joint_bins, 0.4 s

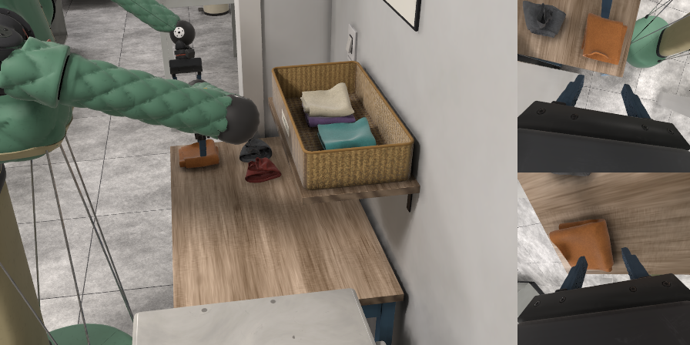R joints 70 1 -108 98 65 -64 100, 505 305 866, -2 20 -98, 6 -98 -20, 63. L joints 63 93 -95 120 101 -51 -74, 477 514 960, 1 -42 -91, -100 -1 0, 68. Torso joints 856. Base. Camera 495 -1550 1871, 9 85 -52, 99 -12 -3

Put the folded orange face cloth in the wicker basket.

123 124 126 121 125 131 127 146 128 128 128 128 128 128 128 159 129 128 128 128
